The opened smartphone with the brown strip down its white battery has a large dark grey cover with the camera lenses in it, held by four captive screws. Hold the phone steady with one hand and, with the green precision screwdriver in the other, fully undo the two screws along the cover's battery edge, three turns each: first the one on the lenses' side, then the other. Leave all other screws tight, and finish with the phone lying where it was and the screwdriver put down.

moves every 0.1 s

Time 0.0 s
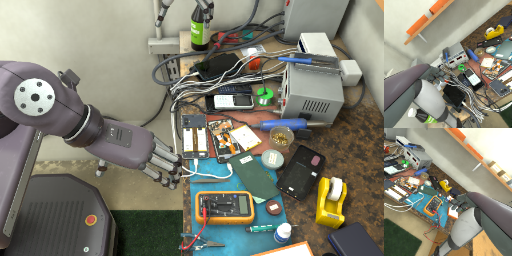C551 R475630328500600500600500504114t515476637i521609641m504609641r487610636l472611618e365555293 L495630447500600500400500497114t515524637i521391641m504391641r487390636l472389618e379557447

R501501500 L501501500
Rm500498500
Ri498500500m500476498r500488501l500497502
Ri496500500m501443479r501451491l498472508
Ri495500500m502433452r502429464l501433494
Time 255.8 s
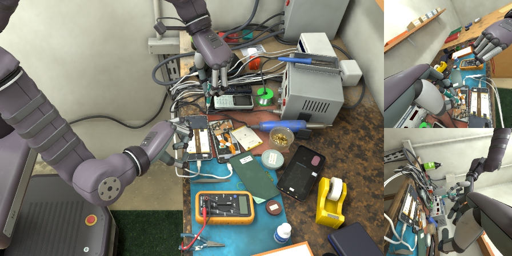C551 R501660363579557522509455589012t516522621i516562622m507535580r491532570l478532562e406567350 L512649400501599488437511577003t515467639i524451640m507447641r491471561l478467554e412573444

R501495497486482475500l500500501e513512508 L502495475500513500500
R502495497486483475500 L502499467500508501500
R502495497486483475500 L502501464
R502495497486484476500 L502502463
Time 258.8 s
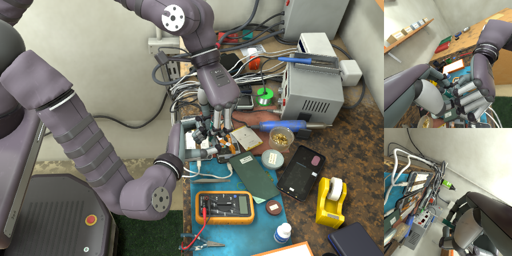C551 R516655369588517545454500589003t516527622i517554623m507534580r491532570l478532563e421583356 L513648368500599487447510584003t515467639i524451640m507446641r491471561l478467554e420576430

Rt501503500i500495500
Rt501504500i499500500
Ri500501500
R501501500t500500499i501498499l500500499
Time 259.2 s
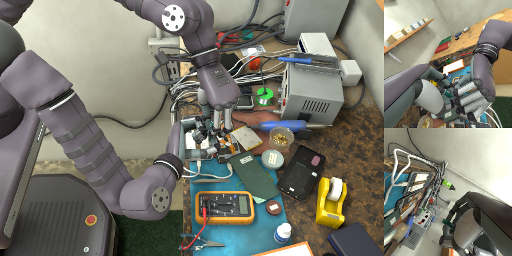C551 R516655369588517545455500589000t517530622i517554623m507535580r491532570l478532563e421583356 L513648368500599487447510584003t515467639i524451640m507447641r491471561l478467554e420576430

Rt500501499i501494498m500501498r500500498l500500498
Rt500502499i501492497m500500496r500500496l500500497
Rt500504499i501494497m500500496l500500497
Rt500505499m500500496r500500496l500501497
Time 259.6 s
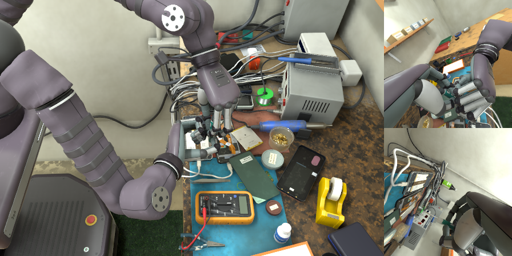C551 R516655369588517545454500589000t517529621i517551623m507535576r491532566l478532560e421583356 L513648368500599487447510584003t515467639i524451640m507447641r491471561l478467554e420576430

Ri501495498m500500496r500501496l500501497
Rt500505498m500500496l500501497
Rm500500496r500501497l500501497
Rm500500496r500501497l500501497
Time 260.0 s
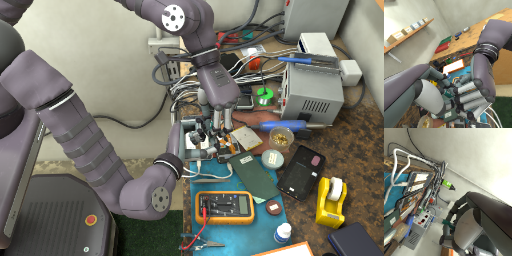C551 R516655369588517545455500589000t517530621i517551623m507535571r491533562l478534556e421583356 L513648368500599487447510584003t515467639i524451640m507447641r491471561l478467554e420576430

Lt501495499i499502499m500504498
Rm500501497r500501497l500501497 Lt500498500i500501500m500501500
Lt500501500i500499500m500499500
Lt500503500i500497500m500497500
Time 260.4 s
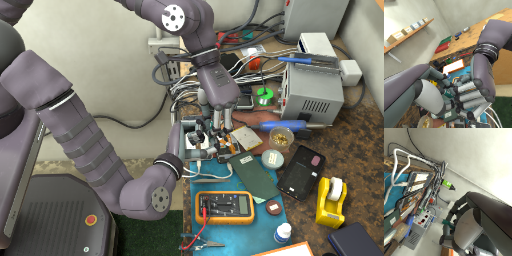C551 R516655369588517545455500589000t517530621i517551623m507536567r491535558l478535553e421583356 L513648368500599487447510584005t515468639i524450640m507445641r491471561l478467554e420576430

Rm500502498r500502499l499501499 Lt500505500i500495500m500495500
Lt500515500i502483500m500485499r500499504l500501504
Lt500513500i500482500r500499505l500502506
Li499489500m500493499r500499505l500501506
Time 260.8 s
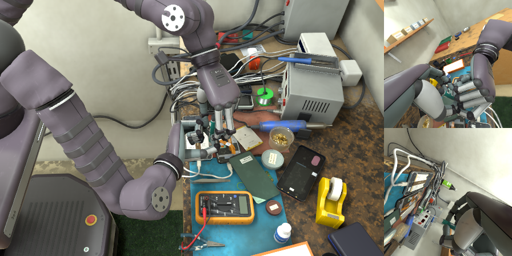C551 R516655369588517545454500589000t517530621i517552623m507538566r491536558l477536552e421583356 L513648368500599487447510584034t515481639i525433640m507431640r491470565l478468559e420576430

Lr500498505l500501504
Lm500502500l500500503
hold
Li500501501r500499501
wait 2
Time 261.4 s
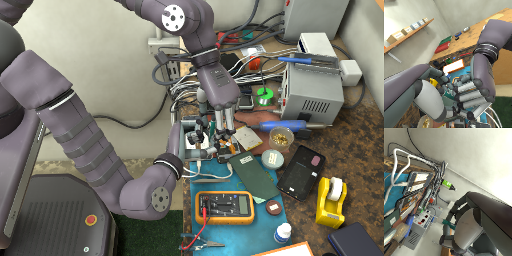C551 R516655369588517545454500589000t517530621i517552623m507538566r491536558l477536552e421583356 L513648368500599487447510584034t515483639i523434641m507433640r491468570l478468563e420576430

hold
Rt501504499i501494497r499498500
hold
hold
Rr500499501
